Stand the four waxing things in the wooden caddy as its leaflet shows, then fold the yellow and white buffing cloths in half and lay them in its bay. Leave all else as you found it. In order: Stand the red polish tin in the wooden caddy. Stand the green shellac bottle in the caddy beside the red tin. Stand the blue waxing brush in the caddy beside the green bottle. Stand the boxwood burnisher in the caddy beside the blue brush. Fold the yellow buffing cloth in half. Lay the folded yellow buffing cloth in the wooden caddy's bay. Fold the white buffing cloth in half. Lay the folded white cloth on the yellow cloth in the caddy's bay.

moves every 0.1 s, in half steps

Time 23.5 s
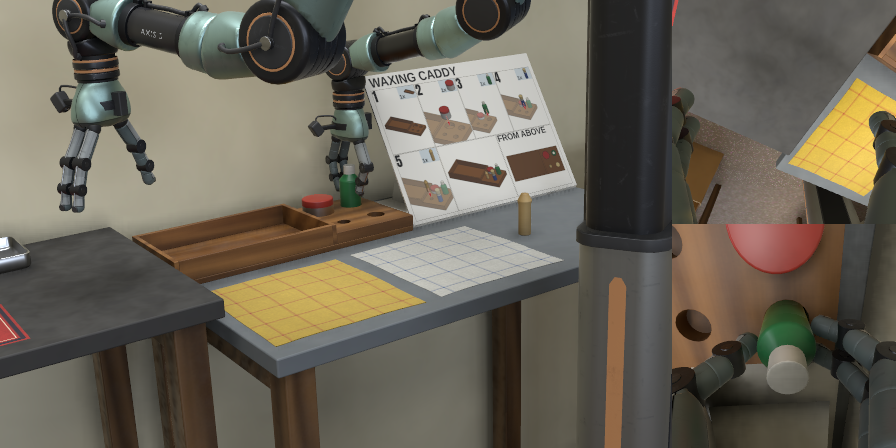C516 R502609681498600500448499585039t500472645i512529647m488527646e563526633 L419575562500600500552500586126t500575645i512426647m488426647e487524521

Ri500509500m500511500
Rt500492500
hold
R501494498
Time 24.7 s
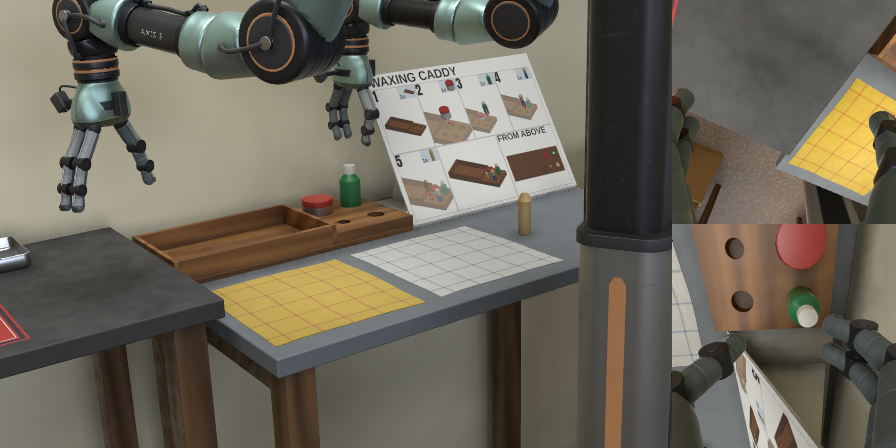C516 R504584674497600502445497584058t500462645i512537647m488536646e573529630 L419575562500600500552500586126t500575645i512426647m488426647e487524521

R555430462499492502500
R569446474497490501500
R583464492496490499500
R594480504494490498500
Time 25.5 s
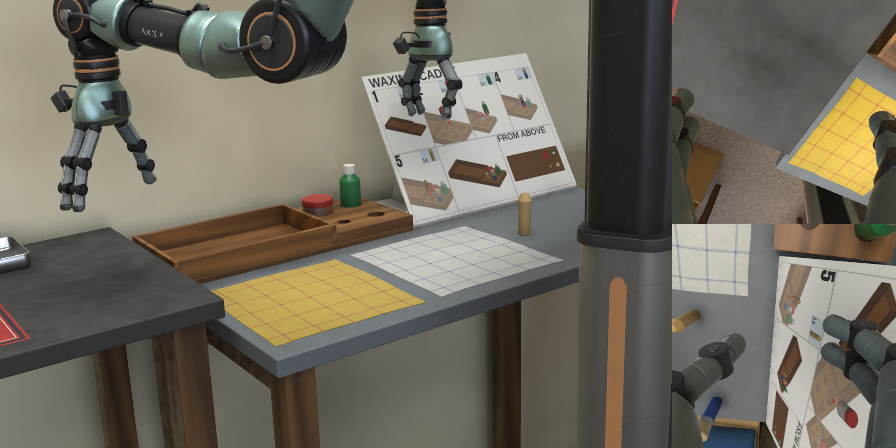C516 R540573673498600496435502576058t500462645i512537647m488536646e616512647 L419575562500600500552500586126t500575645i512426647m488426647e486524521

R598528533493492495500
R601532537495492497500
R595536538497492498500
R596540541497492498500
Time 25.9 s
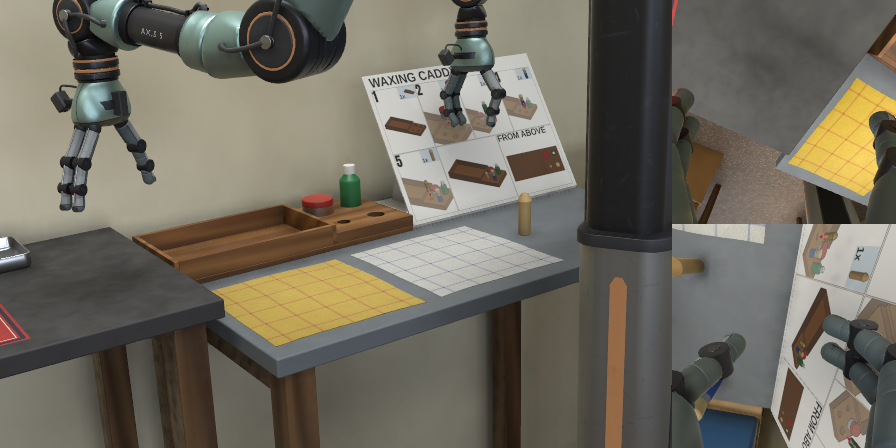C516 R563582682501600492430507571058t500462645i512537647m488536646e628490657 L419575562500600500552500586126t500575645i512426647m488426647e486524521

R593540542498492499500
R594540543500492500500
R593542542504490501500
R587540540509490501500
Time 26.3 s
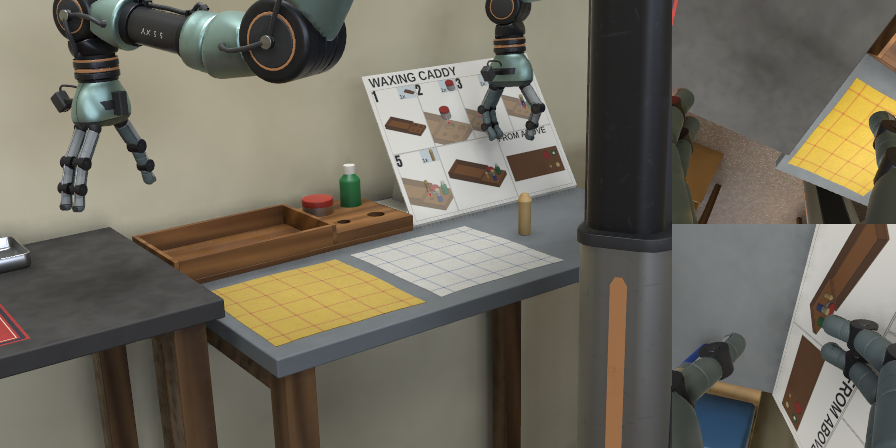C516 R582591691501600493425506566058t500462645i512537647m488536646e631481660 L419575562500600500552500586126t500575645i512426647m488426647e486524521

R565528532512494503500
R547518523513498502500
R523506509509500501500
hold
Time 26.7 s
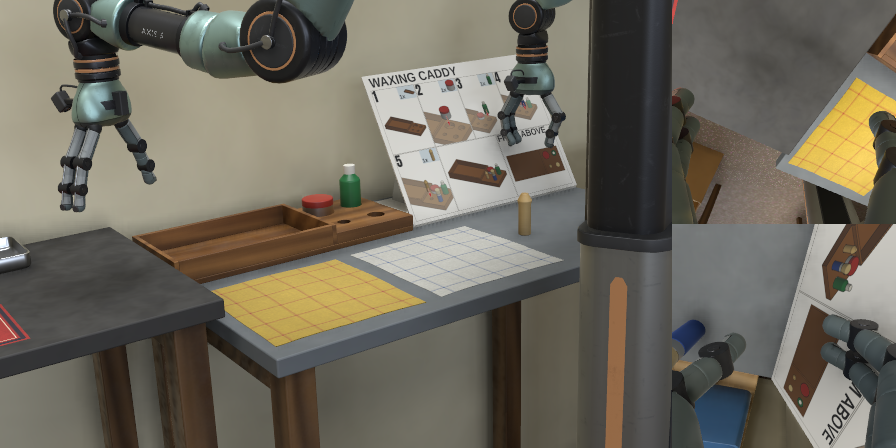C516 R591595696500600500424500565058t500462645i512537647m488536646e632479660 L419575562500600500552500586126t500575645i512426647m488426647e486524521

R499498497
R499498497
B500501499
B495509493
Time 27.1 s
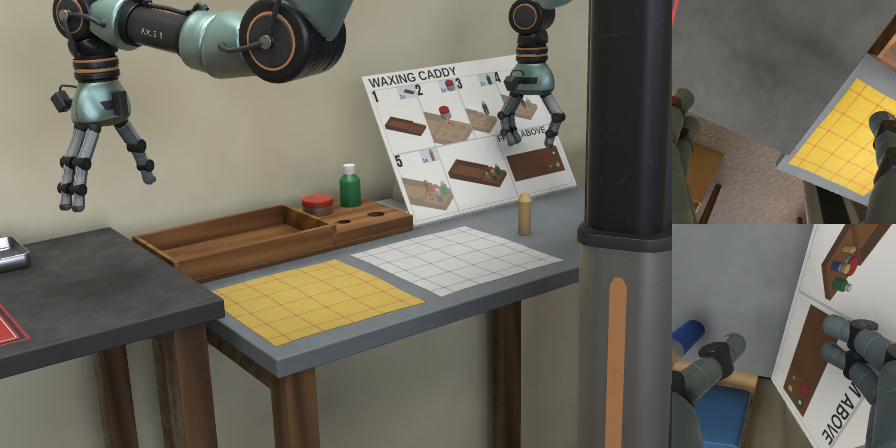C516 R591595696500600500425500566058t500462645i512537647m488536646e632479659 L419575563500600500552500585126t500575645i512426647m488426647e486524521

B488522483
B482535474
B479541470
B479540471
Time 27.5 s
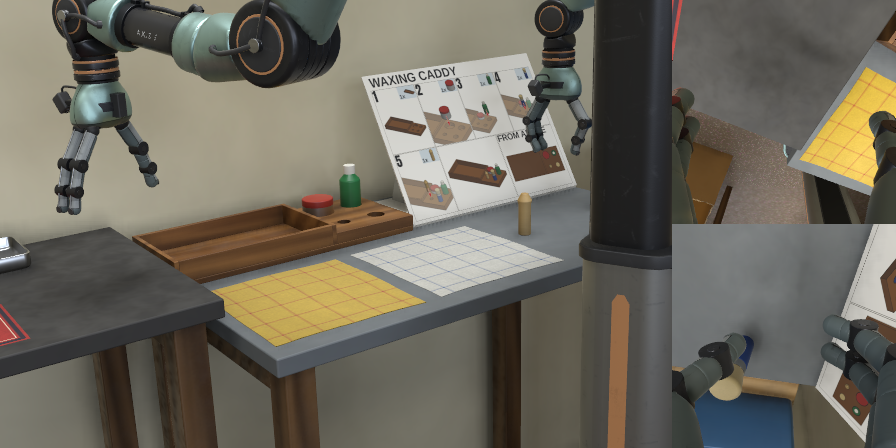C516 R601595677500600500430500571058t500462645i512537647m488536646e639478641 L420575557500600500558500581126t500575645i512426647m488426647e484524512

B485529478
B493513489
hold
hold
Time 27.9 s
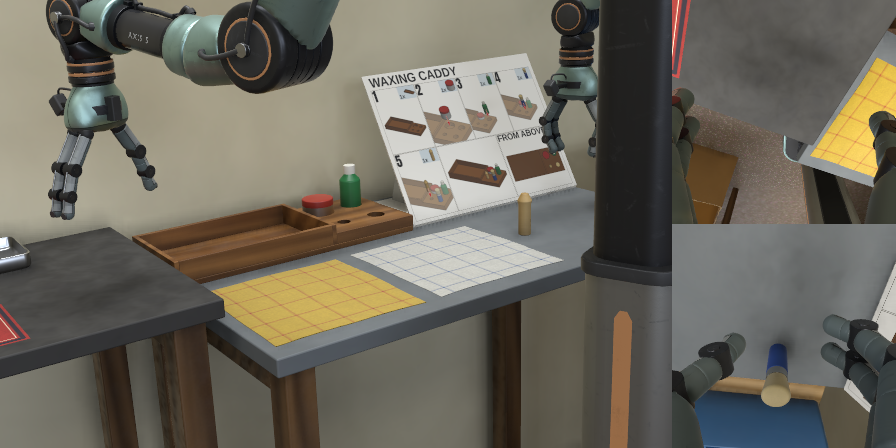C516 R604594669500600500432500573058t500462645i512537647m488536646e642479629 L419575554500600500561500580126t500575645i512426647m488426647e482524507

hold
hold
hold
hold
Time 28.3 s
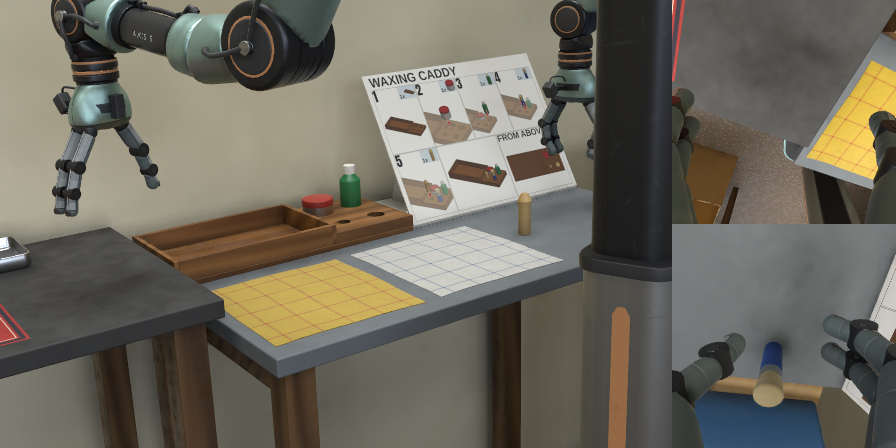C516 R604595670500600500432500573058t500462645i512537647m488536646e642479630 L420575555500600500561500580126t500575645i512426647m488426647e482524507

hold
hold
hold
hold
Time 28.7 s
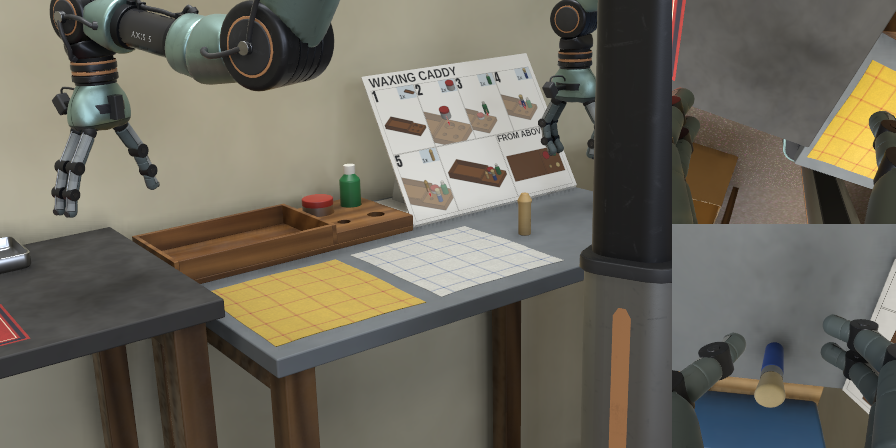C516 R604595670500600499432500573058t500462645i512537647m488536646e642479629 L420575556500600500561500580126t500575645i512426647m488426647e482524507

R517500507501496503500
R535502516501492506500
R562498533497488501500
R580492543495488494500
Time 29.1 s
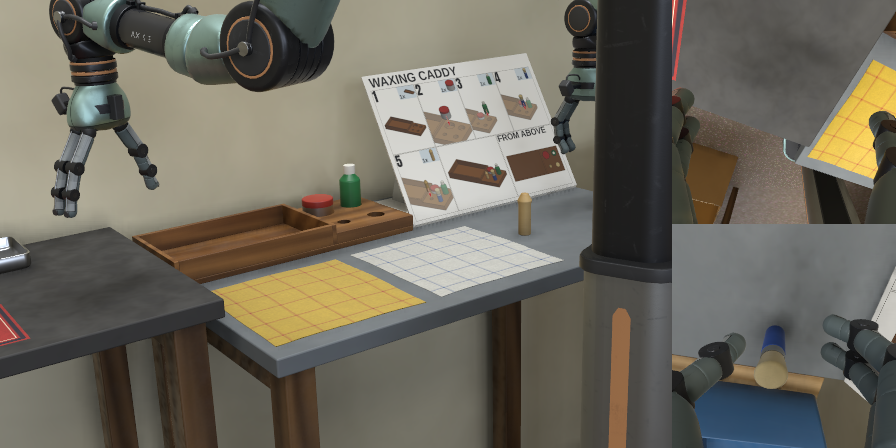C516 R611596674498600499428500570058t500462645i512537647m488536646e642479630 L420575555500600500561500580126t500575645i512426647m488426647e482524507

R573496542499490494500
R553502532506494499500
R528502512
R510498500
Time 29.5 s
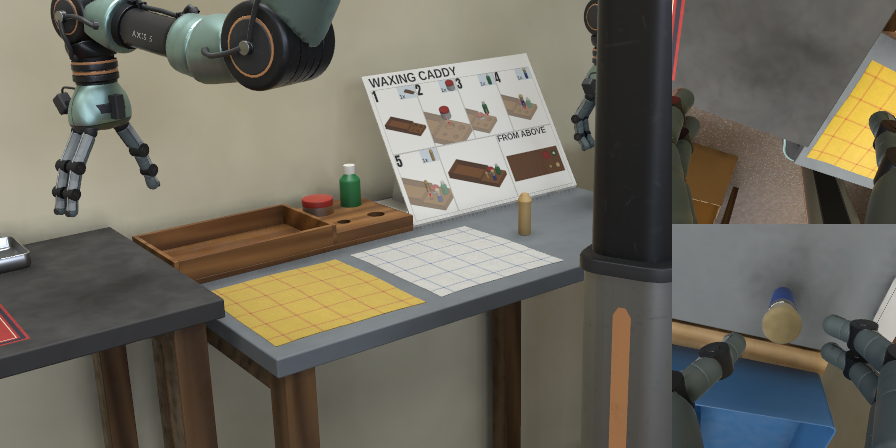C516 R623596681500600499425500566058t500462645i512537647m488536646e642479630 L420575556500600500561500580126t500575645i512426647m488426647e482524507

hold
hold
hold
hold
R499512497t500505500i500495499m500495500
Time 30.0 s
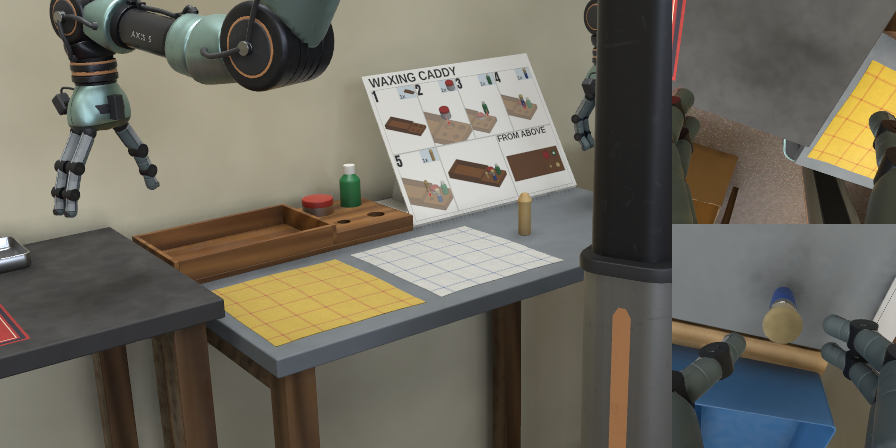C516 R623596681500600500425500566058t500462645i512537647m488536646e642480630 L420575556500600500561500580126t500575645i512426647m488426647e482524507

R501526496
R501536496i500495500m500495500
R501542496t500503500
R498548496t500511498i500492499m500492499
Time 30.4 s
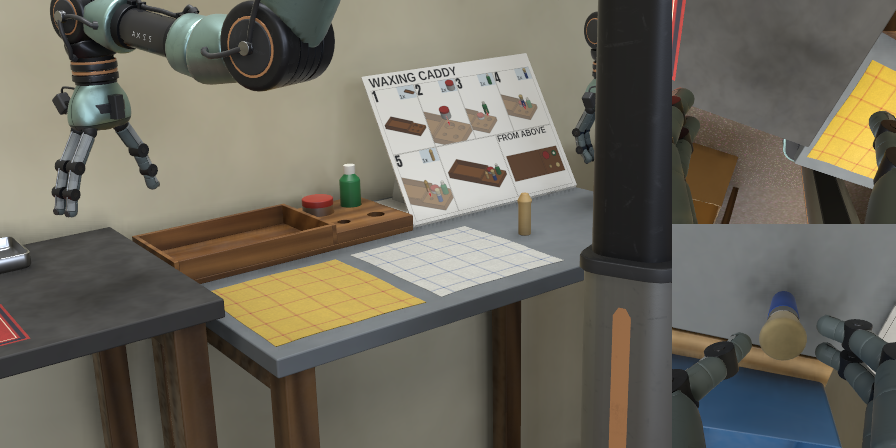C516 R623603681500600500425500566048t500467645i512532646m488532646e640491625 L420575556500600500561500580126t500575645i512426647m488426647e482524507

R499548497t500503500i500498500m500497500
R499540497t500499500i500501500m500501500
R499532497t500495501
R499518497
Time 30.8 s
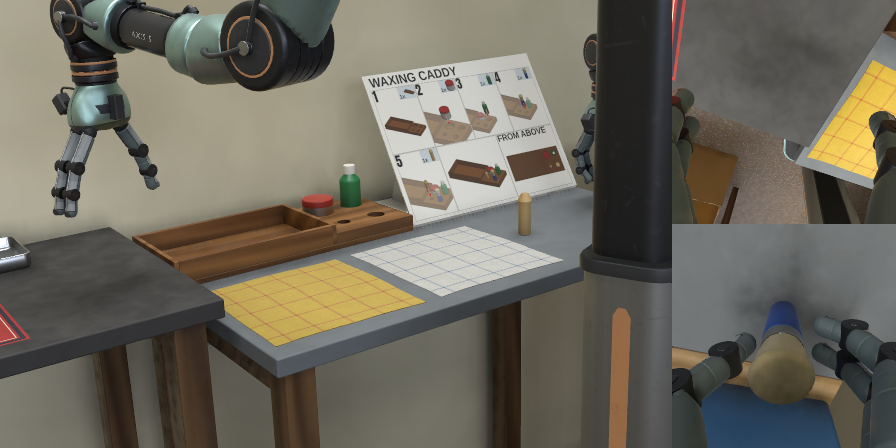C516 R623613681500600499425500566044t500469645i512530646m488530646e633502622 L420575556500600500561500580126t500575645i512426647m488426647e482524507

Ri500501500
R502498497
hold
hold
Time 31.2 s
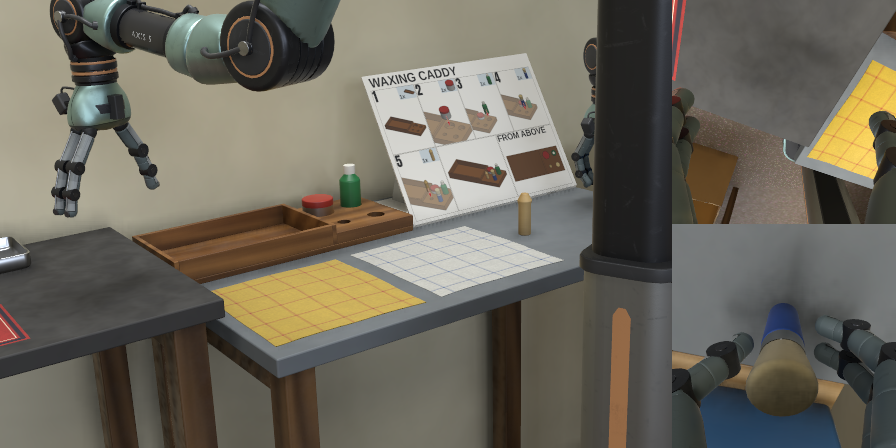C516 R623614681500600500425500566046t500468645i512531646m488531646e633503621 L420575556500600500561500580126t500575645i512426647m488426647e482524507

hold
R499496497
hold
R499496497
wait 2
Rt500504500i500496500m500496500
Rt500512500i500488500m500489500
Rm500489500
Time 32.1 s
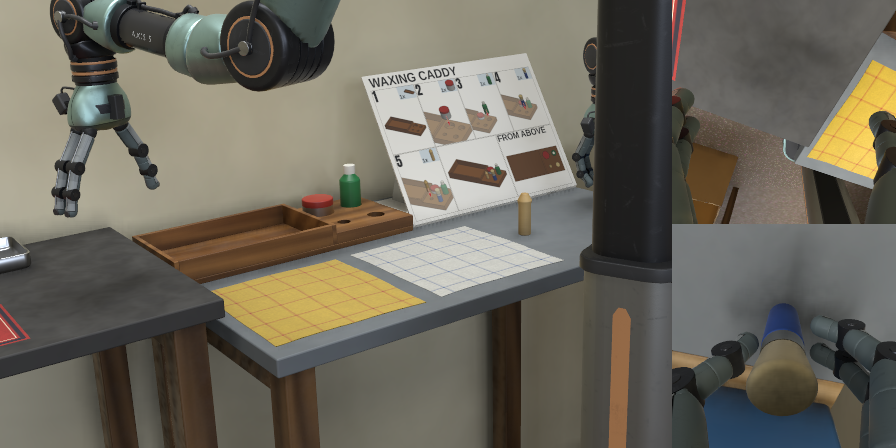C516 R623614681500600500425500566034t500475645i512525647m488525646e633503621 L420575556500600500561500580126t500575645i512426647m488426647e482524507

Rt500511500i500489500m500489500
Rt500506498i500496499m500495499
Rt500514495i500489497m500490497
Rt500522490i500482493m500485494
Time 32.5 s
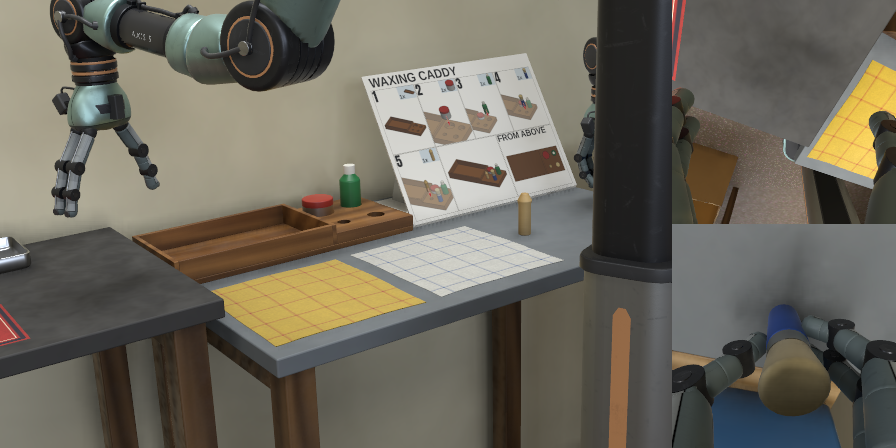C516 R623613681500600500425500566022t500480645i512521647m488518646e633503621 L420575556500600500561500580126t500575645i512426647m488426647e482524507

Rt500523489i500479492m500483493
R499494497t500519492i500482493m500486495
R499478497500498500500t500516493i500483494m500488496
R497458498t500516494
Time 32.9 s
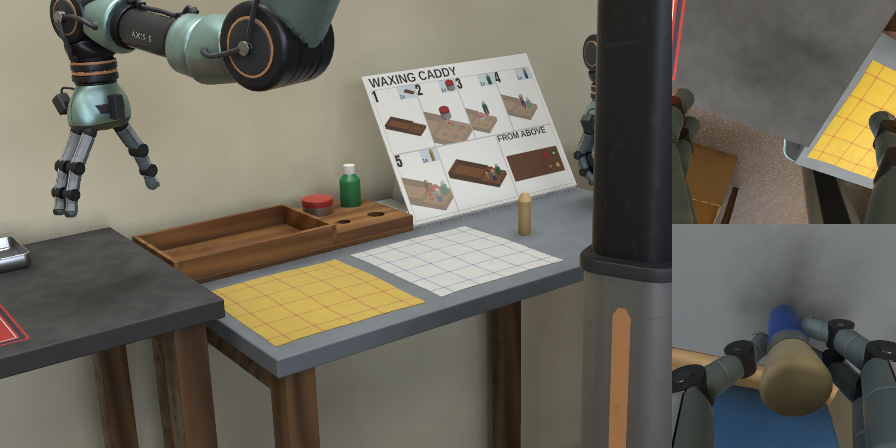C516 R622611681500600500424500565020t500482644i512521646m488517645e634501621 L420575556500600500561500580126t500575645i512426647m488426647e482524507

R482446495502494501500
R461444490500492500500
R435444485499490502500
R413444482499490502500
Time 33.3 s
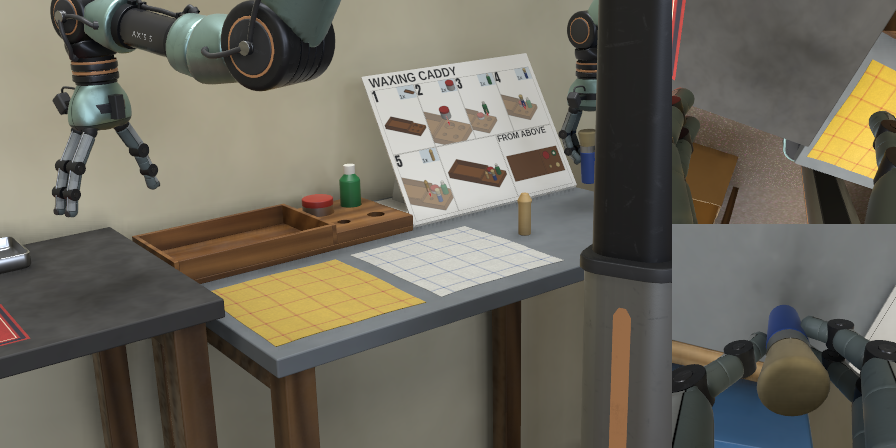C516 R612600679500600500421500561021t500481645i512520646m488517645e640490625 L420575555500600500561500580126t500575645i512426647m488426647e482524507

R403450479500492500500t500518492i500483494
R401458481500492500500t500517493i500484494m500489496
R397462481500492500500
R400466480499494502500
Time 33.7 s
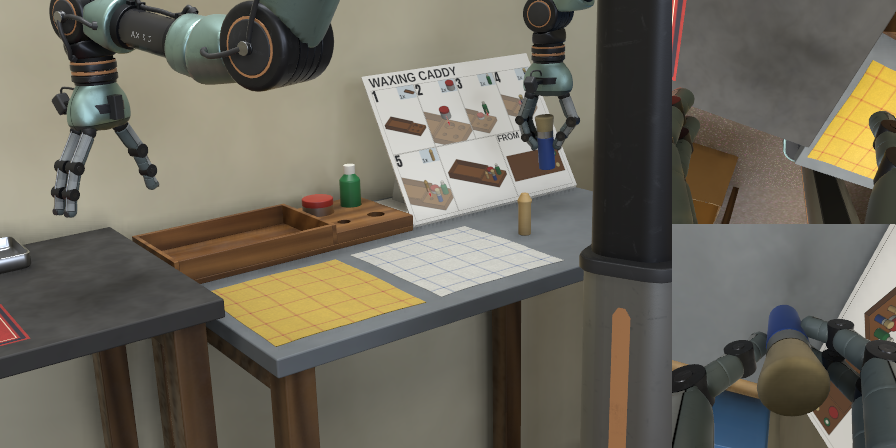C516 R591592675500600500417500556020t500481645i512520646m488517645e639489628 L419575556500600500561500580126t500575645i512426647m488426647e482524507

R397468481499494502500
R398474479500492500500
R394476478500492500500
R395478479500494500500
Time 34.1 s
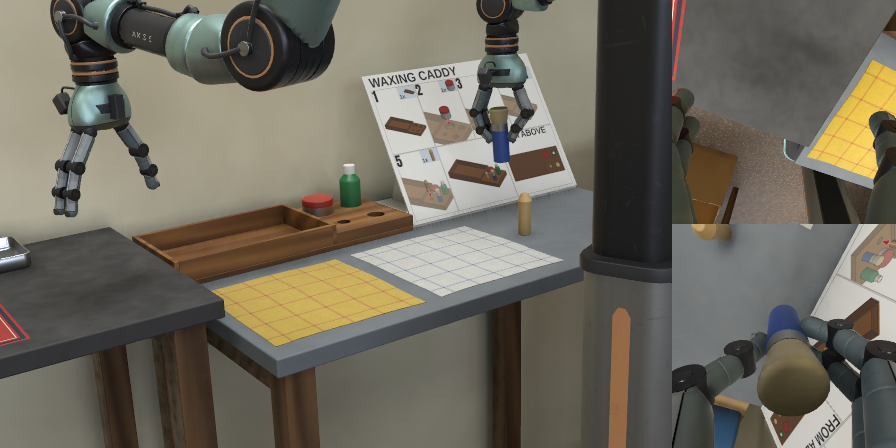C516 R572587672500600500415500552020t500481645i512520646m488517645e630503624 L420575556500600500561500580126t500575645i512426647m488426647e483524507

R394482481500494500500
R394486478500494500500
R397490478500494500500
R395494479502494501500
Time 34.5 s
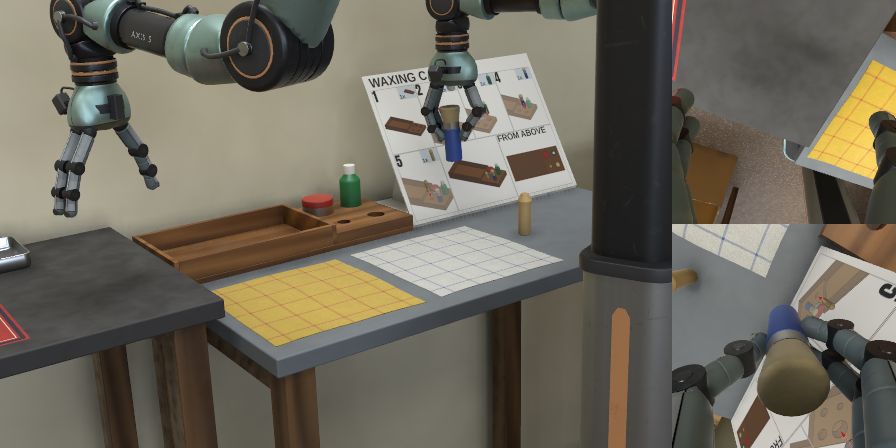C516 R547584668500600499412500548020t500481645i512520646m488517645e611518619 L420575556500600500561500580126t500575645i512426647m488426647e483524507

R394498478502492501500
R394504478500492500500
R395514479500492500500
R401526481502492501500m500490497
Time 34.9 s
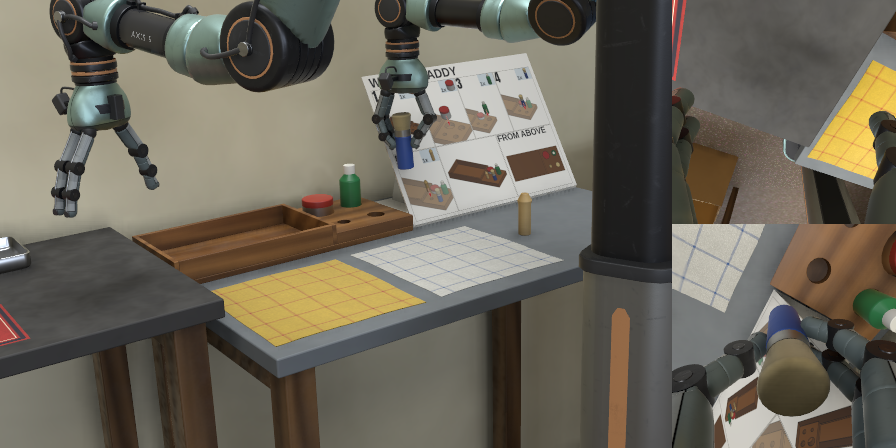C516 R525587664500600499410500543020t500481645i512520646m488517645e588527613 L419575555500600500561500580126t500575645i512426647m488426647e483524507

R419536484503492499500t500519492i500482493m500488496
R439544487t500522490i500480492m500486495
R467544492500498500500t500524489i500478491m500484494
R485542494
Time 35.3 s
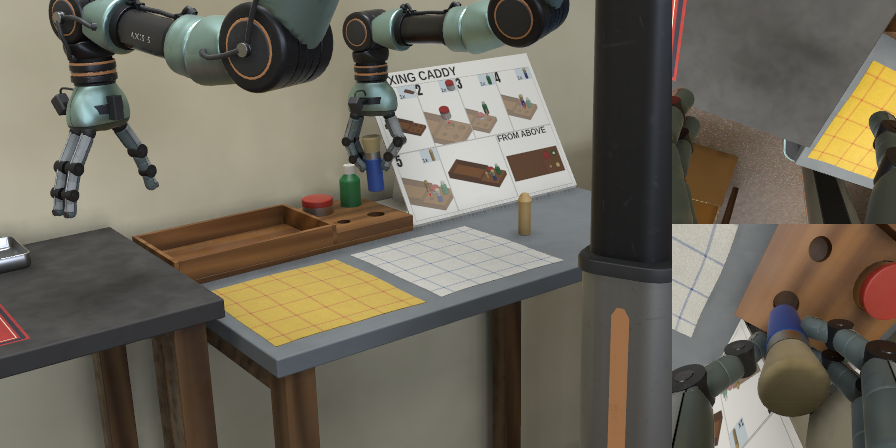C516 R513596662501600499408501540020t500482645i512520646m488517645e572527609 L419575555500600500561500580126t500575645i512426647m488426647e483524507

R495526497
hold
R501498498t500521490i500479492m500486495
Rt500516494i500483494m500490497
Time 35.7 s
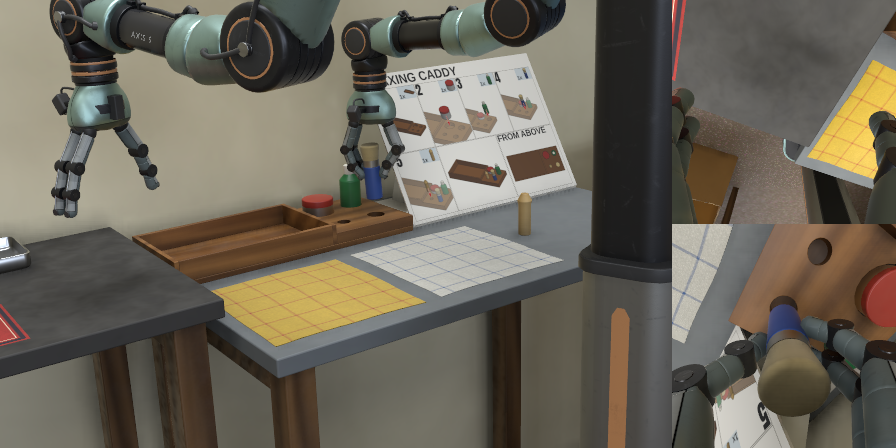C516 R512599662500600500408500540020t500482645i512520646m488517645e570527609 L420575555500600500561500580126t500575645i512426647m488426647e483524507

hold
hold
R503498499t500517493
R504498501
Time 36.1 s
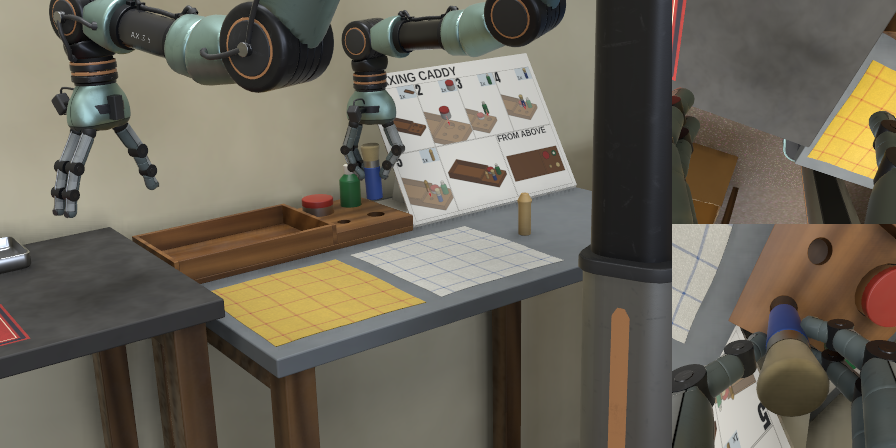C516 R512599662500600500408500540020t500481645i512520646m488517646e571527609 L419575555500600500561500580126t500575645i512426647m488426647e483524507

hold
hold
hold
R504508498501500506500
R504520498502500511500
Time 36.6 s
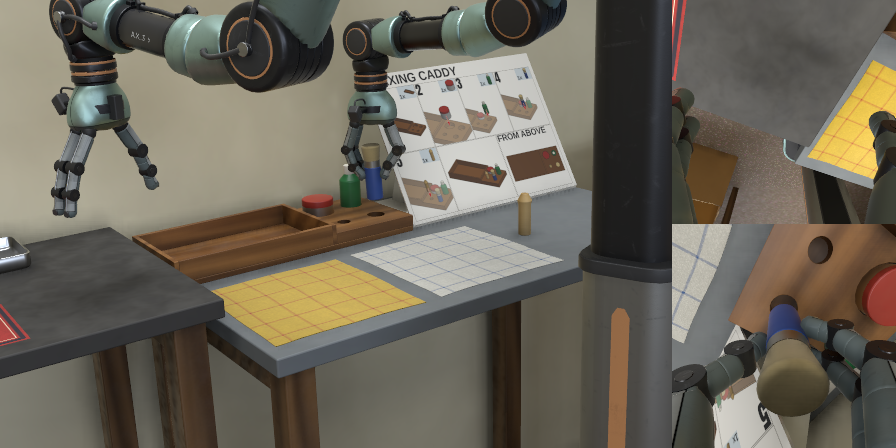C516 R513599663500600500408500540020t500481645i512520646m488517646e571527609 L419575555500600500561500580126t500575645i512426647m488426647e483524507

R506532499
R504536498502500504500
R502534497
R501528498
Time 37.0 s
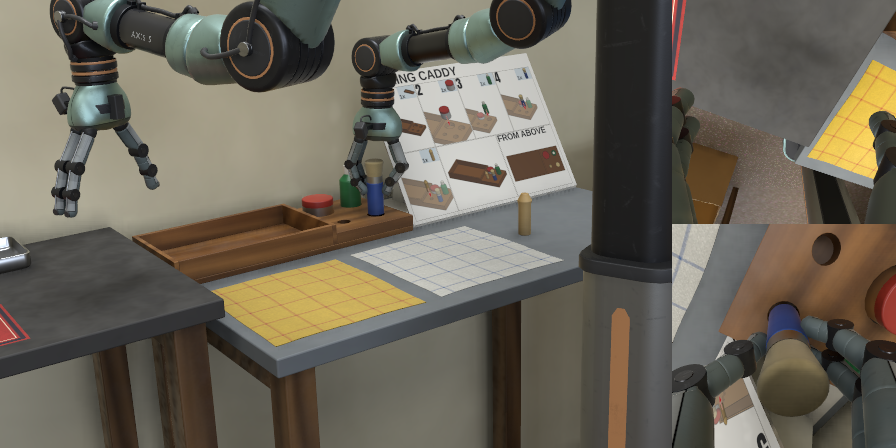C516 R513607662495600501409495540020t500481645i512520646m488517646e572527609 L420575555500600500561500580126t500575645i512426647m488426647e483524507

R501524498
R501520498
R501512498
R501502498
